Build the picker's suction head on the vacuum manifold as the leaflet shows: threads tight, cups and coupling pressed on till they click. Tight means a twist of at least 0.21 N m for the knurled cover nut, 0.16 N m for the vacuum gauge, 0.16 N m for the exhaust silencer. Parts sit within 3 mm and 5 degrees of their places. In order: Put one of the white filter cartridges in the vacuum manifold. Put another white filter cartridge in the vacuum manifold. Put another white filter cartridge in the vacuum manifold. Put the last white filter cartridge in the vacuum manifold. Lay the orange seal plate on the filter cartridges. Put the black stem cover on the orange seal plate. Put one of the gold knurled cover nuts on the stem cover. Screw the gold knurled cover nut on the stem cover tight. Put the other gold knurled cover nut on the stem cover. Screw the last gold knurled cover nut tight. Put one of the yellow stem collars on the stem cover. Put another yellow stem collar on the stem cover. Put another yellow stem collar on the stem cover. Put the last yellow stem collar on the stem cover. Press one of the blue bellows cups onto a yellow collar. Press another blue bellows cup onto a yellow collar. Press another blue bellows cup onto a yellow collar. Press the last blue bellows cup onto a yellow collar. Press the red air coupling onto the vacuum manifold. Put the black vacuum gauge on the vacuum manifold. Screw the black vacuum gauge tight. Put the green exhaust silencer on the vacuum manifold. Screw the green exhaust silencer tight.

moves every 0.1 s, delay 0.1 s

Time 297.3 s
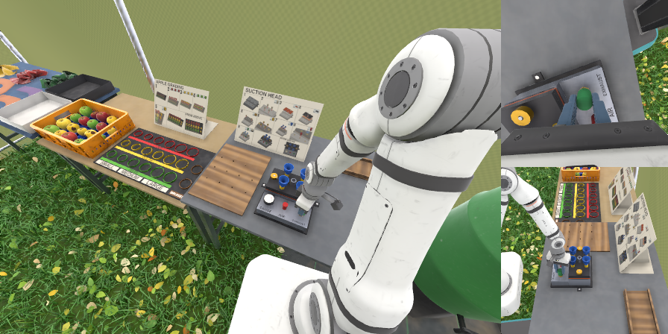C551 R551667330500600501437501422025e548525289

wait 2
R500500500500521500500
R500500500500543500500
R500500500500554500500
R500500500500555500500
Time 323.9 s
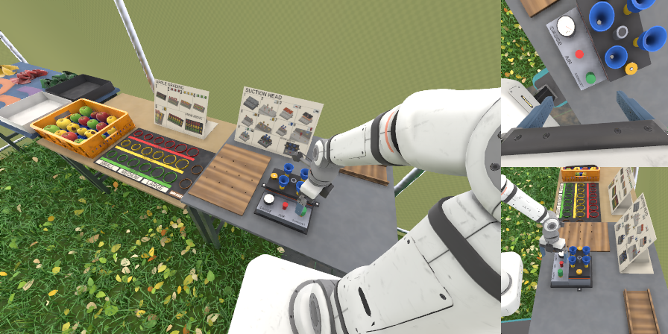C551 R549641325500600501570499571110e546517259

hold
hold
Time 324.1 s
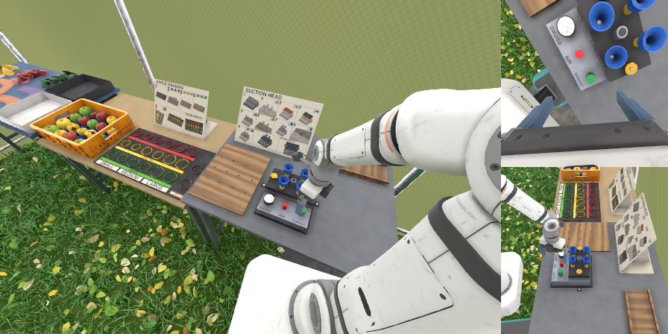C551 R549641325500600501570499571110e546517259

done
